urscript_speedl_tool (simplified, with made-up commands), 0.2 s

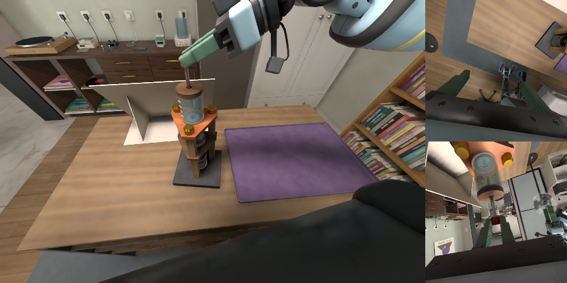R -45 100 292, -86 50 6, -7 0 -100, 18. L -343 120 45, 0 100 0, 97 0 26, 110. Base. Camera 503, 0 76 65, 100 0 0

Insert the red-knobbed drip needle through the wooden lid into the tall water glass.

right: speedl(in_tool([0.089, -0.001, 0.047, 0.00, 0.00, 0.00]), a=5)
right: rq_move(255)
left: speedl(in_tool([0.000, 0.000, 0.000, 0.00, 0.00, 0.00]), a=5)
left: rq_move(0)
set_base([0.000, 0.000, 0.00])
